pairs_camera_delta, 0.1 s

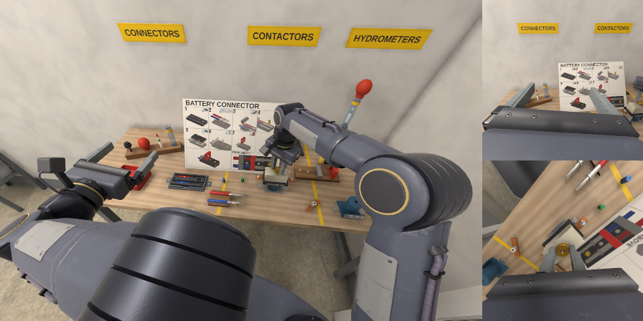R 136 29 654, 0 69 73, -71 -51 48, 27. L -276 -21 440, 17 -64 75, 98 19 -5, 110. Base. Head 21 46. Camera 609, 0 -69 -72

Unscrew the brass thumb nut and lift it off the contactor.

R: position x=+0 y=+2 z=-2 rotation rx=-0.6 ry=-20.5 rz=-21.2 grip=-5 | L: position x=+0 y=+0 z=+0 rotation rx=+0.0 ry=-0.1 rz=+0.0 | base forward=+0 left=+0 turn_left=+0.0 | head pan=+0.1 tilt=+0.0
